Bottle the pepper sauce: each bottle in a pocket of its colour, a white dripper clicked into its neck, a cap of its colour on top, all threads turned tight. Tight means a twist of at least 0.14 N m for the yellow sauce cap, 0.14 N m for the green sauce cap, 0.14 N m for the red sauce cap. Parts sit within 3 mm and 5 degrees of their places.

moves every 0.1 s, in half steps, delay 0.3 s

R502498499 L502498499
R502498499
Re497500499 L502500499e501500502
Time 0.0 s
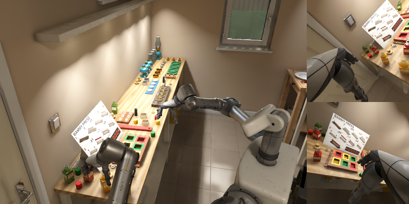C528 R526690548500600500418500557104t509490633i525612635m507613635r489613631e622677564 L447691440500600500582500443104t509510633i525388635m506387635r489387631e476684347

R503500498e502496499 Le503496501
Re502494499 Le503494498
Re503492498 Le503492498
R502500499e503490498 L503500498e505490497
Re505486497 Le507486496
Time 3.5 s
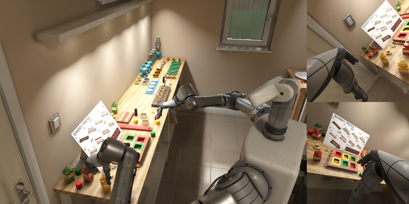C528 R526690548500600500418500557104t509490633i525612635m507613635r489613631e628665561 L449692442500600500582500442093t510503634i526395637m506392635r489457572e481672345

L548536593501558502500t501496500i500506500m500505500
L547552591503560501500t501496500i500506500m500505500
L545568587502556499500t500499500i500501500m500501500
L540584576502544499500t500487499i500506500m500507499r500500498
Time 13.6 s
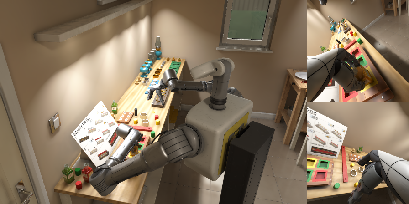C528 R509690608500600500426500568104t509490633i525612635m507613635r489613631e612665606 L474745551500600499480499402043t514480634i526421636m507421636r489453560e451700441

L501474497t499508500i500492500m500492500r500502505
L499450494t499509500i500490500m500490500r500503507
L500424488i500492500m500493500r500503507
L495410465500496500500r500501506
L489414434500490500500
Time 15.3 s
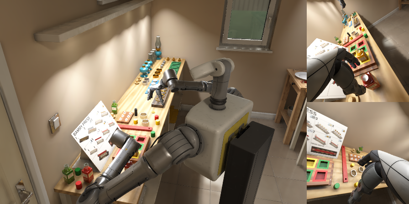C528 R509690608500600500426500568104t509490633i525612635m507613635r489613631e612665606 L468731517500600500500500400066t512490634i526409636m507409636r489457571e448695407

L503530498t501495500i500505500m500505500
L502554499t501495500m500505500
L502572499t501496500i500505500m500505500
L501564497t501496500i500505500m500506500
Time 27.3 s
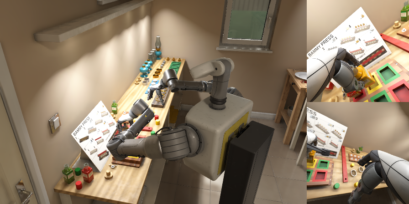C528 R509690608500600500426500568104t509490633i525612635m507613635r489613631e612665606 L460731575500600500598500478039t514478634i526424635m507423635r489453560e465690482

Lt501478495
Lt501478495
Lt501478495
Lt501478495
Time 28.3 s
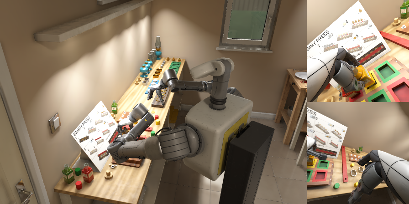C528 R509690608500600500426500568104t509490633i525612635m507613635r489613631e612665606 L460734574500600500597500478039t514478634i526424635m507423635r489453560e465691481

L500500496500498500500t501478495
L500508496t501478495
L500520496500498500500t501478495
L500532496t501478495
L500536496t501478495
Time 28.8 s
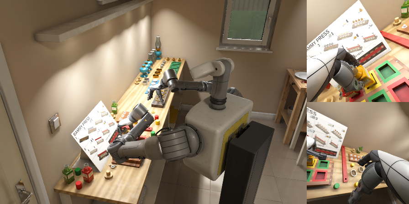C528 R509690608500600500426500568104t509490633i525612635m507613635r489613631e612665606 L459735574500600500598500479039t514478634i526424635m507423635r489453560e465692481

L499532498t501478495
L501522497t501478495
L500514496t501478495
L501506494t501478495
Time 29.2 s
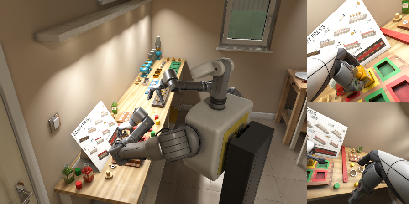C528 R509690608500600500426500568104t509490633i525612635m507613635r489613631e612665606 L459743574500600500598500479039t514478634i526424635m507423635r489453560e468695480

Lt501478495
L501500497t501478495
Lt501478495
Lt501478495
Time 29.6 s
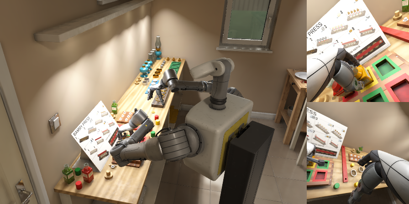C528 R509690608500600500426500568104t509490633i525612635m507613635r489613631e612665606 L459745574500600500598500479039t514478634i526424635m507423635r489453560e468696480

Lt500489498i499506499m500505499
Lt500501500i500501500m500501500
Li500499500m500499500
L501498494
Lt500501500i500499500m500499500
Li500499500m500499500
L501490497t499505500i500495500m500495500
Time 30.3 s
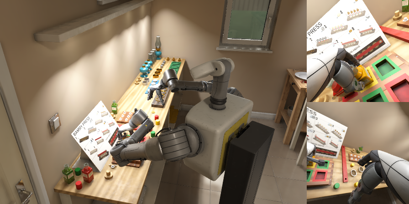C528 R509690608500600500426500568104t509490633i525612635m507613635r489613631e612665606 L459745574500600500598500479042t514480634i526422636m507422636r489453560e468696480

L501478497t499507500i500490500m500490500r500502505
L498454497t499509500i500489500m500489500r500503507e486478508
L497426495i500492500m500492500r500503507e480468510
L490406487r500501506e473464505
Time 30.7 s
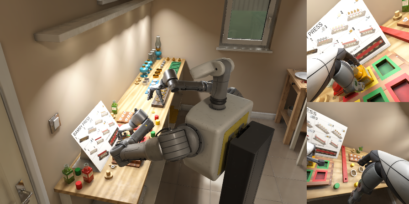C528 R509690608500600500426500568104t509490633i525612635m507613635r489613631e612665606 L459743574500600500598500479052t513484634i526417636m507416636r489454561e468695480

L482394478499502498500t500501500e467460499
L467392466497506499500r500500503e456458485
L454394456497514499500e448456469
L442404444496524498500e438456449
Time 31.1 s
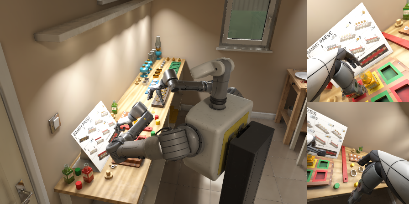C528 R509690608500600500426500568104t509490633i525612635m507613635r489613631e612665606 L458728573500600500598500479065t512490634i526409636m507409636r489457569e464690481

L435414437495534496500e432452432
L432426432493546497500
L429434431492556498500
L428444429489564497500
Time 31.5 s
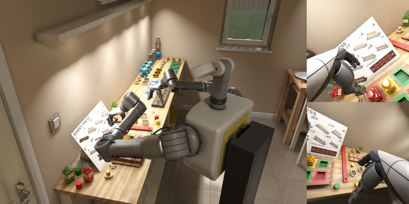C528 R509690608500600500426500568104t509490633i525612635m507613635r489613631e612665606 L446705562501600498593498463065t512490634i526409636m507409636r489457571e449680469

L429452431489570497500
L430460433488574500500
L432468432489576502500
L432474432490576504500
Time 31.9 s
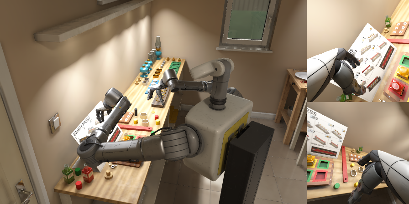C528 R509690608500600500426500568104t509490633i525612635m507613635r489613631e612665606 L432695549500600491572494431065t512490634i526409636m507409636r489457571e439672455

L432478432490578504500
L431482430492576505500
L429484427493574507500
L426492423494572509500
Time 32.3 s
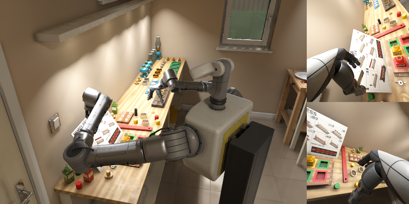C528 R509690608500600500426500568104t509490633i525612635m507613635r489613631e612665606 L415688534489598485517487402065t512490634i526409636m507409636r489457571e431659432

L424498423495566508500
L423514421495556508500
L423536421497544507500
L434562432499530506500
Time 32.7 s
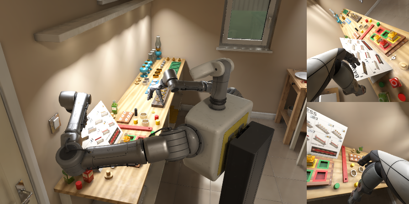C528 R509690608500600500426500568104t509490633i525612635m507613635r489613631e612665606 L399686518477597490467482407065t512490634i526409636m507409636r489457571e430653422

L452586450499514503500
L472604470499506503500
L490614487e509548506
L501614497
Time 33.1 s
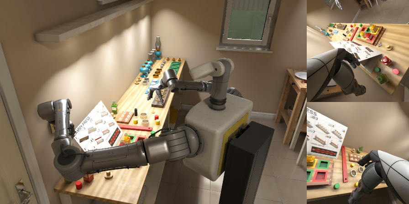C528 R509690608500600500426500568104t509490633i525612635m507613635r489613631e612665606 L385696506472596495448481417065t512490634i526409636m507409636r489457571e431654418

L504604500
L504584500
L504554500
L503528498
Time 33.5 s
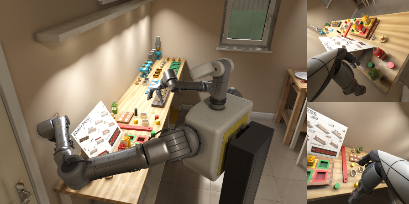C528 R509690608500600500426500568104t509490633i525612635m507613635r489613631e612665606 L382723503472596495446480418065t512490634i526409636m507409636r489457571e433667418

hold
hold
hold
L502498499
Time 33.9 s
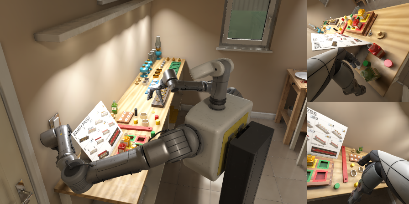C528 R509690608500600500426500568104t509490633i525612635m507613635r489613631e612665606 L383731503471596495447480418065t512490634i526409636m507409636r489457571e435671418

L502500499t500498500i499501500m500502500
L503512501t501495500i499504500m500505500
L503530501m500505500
L503554501t501495500i500504500m500505500
L503570501500498500500t501496500i500505500m500506500
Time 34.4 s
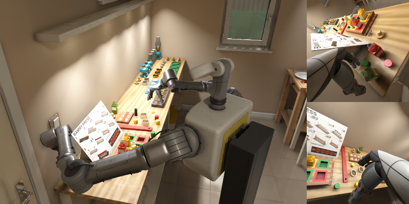C528 R509690608500600500426500568104t509490633i525612635m507613635r489613631e612665606 L383732503471596495447480418062t512489634i525410636m507411636r489457571e435671419

L503564501t501496500i500505500m500506500
L503544498t501496500i500505500m500506500
L503518498t501496500i500506499m500506499
Lt501496500i500506499m500500499
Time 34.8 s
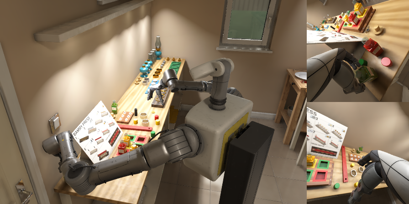C528 R509690608500600500426500568104t509490633i525612635m507613635r489613631e612665606 L383745504472596495447480418050t513483634i525416636m507418636r489457571e437677422

Lt501496500i500505500
L502498499t500497500i500501500m500502500
Lt500490498i500505499m499507499r500500498
Lt501482496i499508498m499511497r500500497
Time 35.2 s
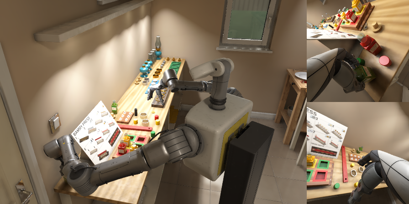C528 R509690608500600500426500568104t509490633i525612635m507613635r489613631e612665606 L383748504472596495447480418044t514480634i525421635m507419635r489457571e437679422

Lt502479495i499510498m499510497r500500497
L502494499t502478495i499511498m500511497r500500497
L503482498t501479495r500500497
L502464499t501479496r500500497
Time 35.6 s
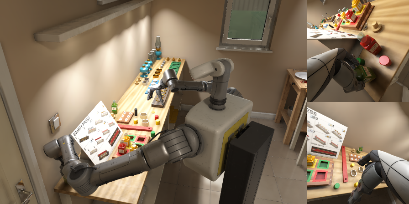C528 R509690608500600500426500568104t509490633i525612635m507613635r489613631e612665606 L383748504472596495447480418040t514478634i525422635m506422635r489456569e437679422

L502430499t501479496r500500497
L504400500t501479496r500499497e481454493
L504380500t501479496m499512497r500499497e480442491
L509374499t501480496r500499497e481442493
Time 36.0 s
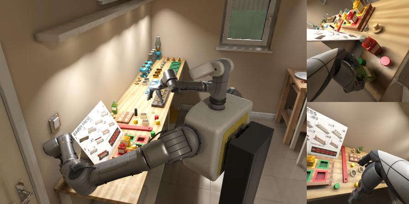C528 R509690608500600500426500568104t509490633i525612635m507613635r489613631e612665606 L382741504471596495447480418040t514478634i526422635m507422635r489456565e436676420

L530382495t501480495r500499498e487452482
L557398493t501479495e493460469
L588418490499498498500t501479495r500498499e501468452
L612436491499496498500t501479495
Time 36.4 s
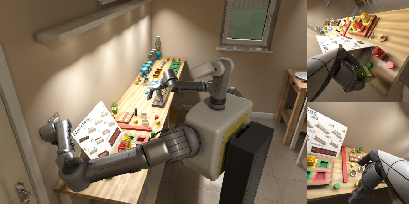C528 R509690608500600500426500568104t509490633i525612635m507613635r489613631e612665606 L384719504471596495447480418040t514478634i526422635m507422636r489455562e434667417

L628456494499494498500t501479495
L633472498499492498500t501479495
L634488504501490497500t501479495
L635494513501486497500t501479495
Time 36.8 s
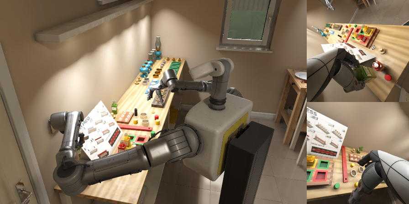C528 R509690608500600500426500568104t509490633i525612635m507613635r489613631e612665606 L406703502471595494450479416040t514478634i526422635m507422636r489453560e434658404

L635498527501484497500t501479495
L629498540499484498500t501479495
L620498557500482500500t501479495m500512496
L611498572502482499500t501479495
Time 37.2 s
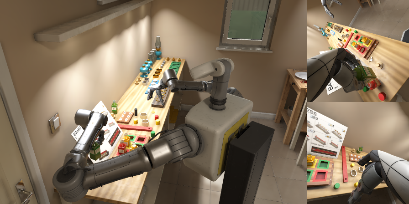C528 R509690608500600500426500568104t509490633i525612635m507613635r489613631e612665606 L434701504472596491458479412040t514478634i526422635m507422636r489453560e435661401

L598498590501482497500t500479495
L587496602501484497500t500479495
L571496611500486500500t500479495
L563500616501486502500t500479495
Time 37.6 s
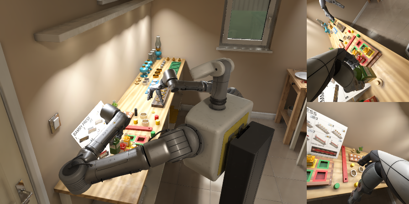C528 R509690608500600500426500568104t509490633i525612635m507613635r489613631e612665606 L455702516473596488468479407040t514478634i526422635m507422636r489453560e434667415

L553506620503488501500t500479495
L544516621502492499500t500479495
L535530617502494499500t500479495
L531548610503496501500t500479495
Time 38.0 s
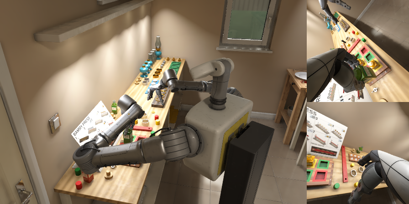C528 R509690608500600500426500568104t509490633i525612635m507613635r489613631e612665606 L471702543475596484480479404040t514478634i526422635m507422636r489453560e439673453

L522568588503498501500t500479495
L514584560t500479495
L505594530t500479495
L500594507t500479495
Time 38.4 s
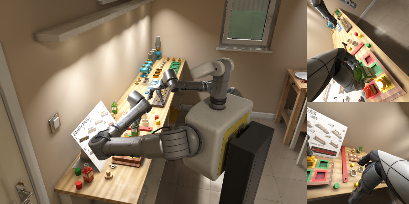C528 R509690608500600500426500568104t509490633i525612635m507613635r489613631e612665606 L478713567476595482483478404040t514478634i526422635m507422636r489453560e449677473

L497574495t500479495
L497548492t500479495
L497522495t500479495
Lt500479495
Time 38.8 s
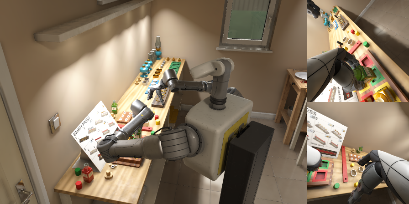C528 R509690608500600500426500568104t509490633i525612635m507613635r489613631e612665606 L479731571476596483483479404040t514478634i526422635m507422636r489453560e455686474

Lt500479495
Lt500480495
L500498496t500480495
L500502493506500501500t500479495
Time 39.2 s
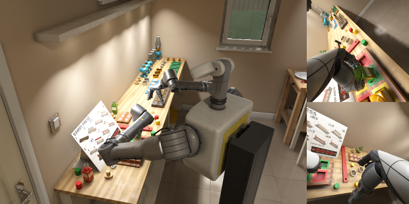C528 R509690608500600500426500568104t509490633i525612635m507613635r489613631e612665606 L479734571476596484483479404040t514478634i526422635m507422636r489453560e456688473

L502510492508500502500t500479496
L502524492t500479496
L501536494503500501500t500479496
L501536497t500479495
L501530497t500479495
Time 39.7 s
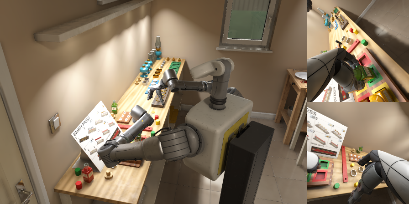C528 R509690608500600500426500568104t509490633i525612635m507613635r489613631e612665606 L479736571475596487483482403040t514478634i526422635m507422636r489453560e456689471

L501516497t500479495
L501510497t500479495
Lt500479495
Lt500479495
